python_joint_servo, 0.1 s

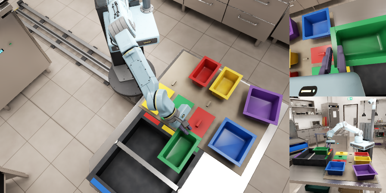R joints 4 60 25 54 10 33 119, 847 169 191, 57 51 -64, 65 -76 -1, 14. Torso joints 558. Camera 1095 -10 1081, -45 4 -89, 20 98 -6
arm.servo_j([0.065, 1.048, 0.428, 0.941, 0.175, 0.581, 2.075])
arm.gripper.move(0.014)
torso.move(0.558)

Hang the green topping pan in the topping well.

arm.servo_j([0.033, 1.136, 0.387, 0.739, 0.137, 0.703, 2.058])
arm.gripper.move(0.000)
